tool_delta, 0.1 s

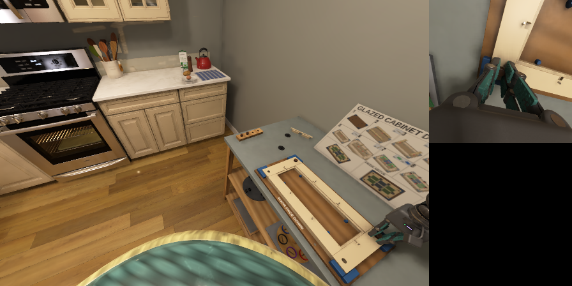R 574 567 146, 0 100 0, -39 0 92, 13. Base. Camera 619, 0 68 73, 100 0 0

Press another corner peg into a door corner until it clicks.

R500500500500501500517 B500500500
